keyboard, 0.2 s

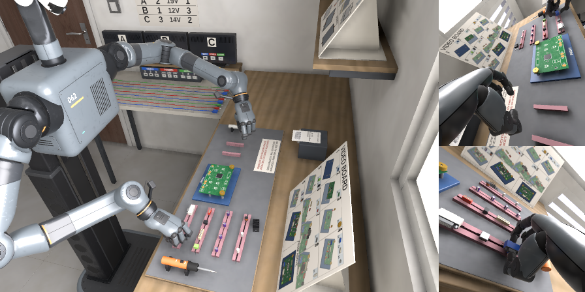R -186 829 593, 10 99 -3, 90 -11 -42, 7, tips 18 29 106, 25 61 108, 6 44 71, -13 40 63. L 51 741 1024, 0 100 0, -32 0 95, 16, tips 17 -23 108, 26 -69 109, 6 -44 75, -13 -40 66. Base. Camera 1653, -4 61 79, 100 6 0

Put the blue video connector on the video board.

R> d4 r24 w11 x7 thumb 0 1 0 index -1 -1 0 middle 0 0 -1 ring 0 0 -1 L> x1
